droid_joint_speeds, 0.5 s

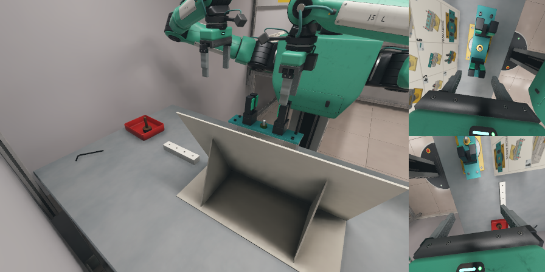R joints 122 57 -89 119 119 -106 -23, 433 -258 301, -1 0 -100, 100 -1 -1, 110. L joints 110 18 -81 109 113 -98 3, 434 -10 260, 0 0 -100, -100 0 0, 72. Torso joints 570. Base. Camera 992 120 474, -66 -51 -55, -60 80 -2

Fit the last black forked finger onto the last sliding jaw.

[0.00, 0.00, 0.00, 0.00, 0.00, 0.00, 0.00, 0.00, 0.07, 0.41, 0.08, 0.16, 0.14, -0.15, -0.19, 0.00, -0.001, 0.000, 0.000, 0.000]
